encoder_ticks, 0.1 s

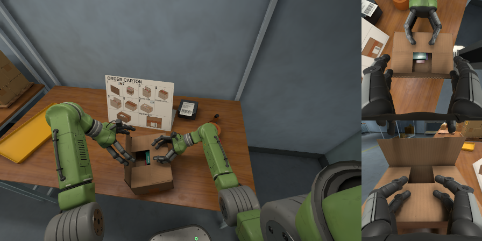R joints 0 -17 62 42 103 -109 32, 475 34 141, -1 93 -37, 100 1 0, 55, tips 18 -36 146, 18 35 146, -18 33 146, -18 -34 146. L joints 10 -22 90 47 101 -155 71, 475 136 236, 1 -53 -85, -100 -1 -1, 126, tips 18 74 146, 18 -74 146, -18 -74 147, -18 74 147. Torso joints 717. Base. Camera 106 -14 799, 63 -12 -77, -18 -98 0
2051,1856,2752,2521,3223,806,2407,55,18,-36,146,18,35,146,-18,33,146,-18,-34,146,2167,1797,3069,2578,3202,289,2856,126,18,74,146,18,-74,146,-18,-74,147,-18,74,147,717,0,0,2048

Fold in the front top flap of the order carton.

2050,1860,2744,2518,3218,811,2398,55,18,-36,146,18,35,146,-18,33,147,-18,-26,146,2240,1813,3064,2518,3312,281,2823,126,18,74,146,18,-74,146,-18,-73,147,-18,74,146,717,0,0,2048
